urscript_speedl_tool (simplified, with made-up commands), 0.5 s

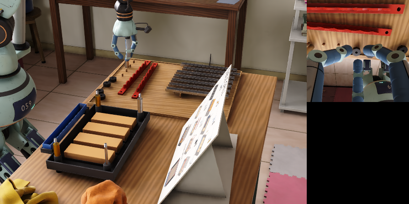R -111 675 1594, 0 100 -1, -69 -1 -72, 22, tips 0 -19 146, 16 10 147, -16 10 147. Base. Camera 1585, 0 48 87, 100 1 0

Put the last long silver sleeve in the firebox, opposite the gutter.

speedl(in_tool([-0.174, -0.163, 0.019, 0.00, 0.00, -0.25]), a=5)
rq_move(215)
set_thumb([0.000, 0.000, 0.000])
set_index([0.000, 0.000, 0.000])
set_middle([0.000, 0.000, 0.000])
set_base([0.000, 0.000, 0.000])
